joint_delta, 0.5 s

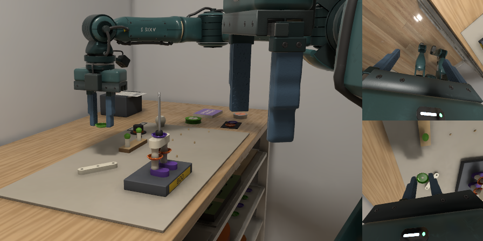R joints 87 54 -87 79 -93 90 -41, 533 -356 951, 2 0 -100, -91 41 -2, 31. L joints 104 51 -80 123 -71 102 -105, 348 182 1085, 0 0 -100, 0 -100 0, 110. Torso joints 392. Base. Camera 471 535 1165, -13 -96 -24, -99 14 0

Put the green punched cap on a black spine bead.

R586520554722580623711494 L500500500500499500500500
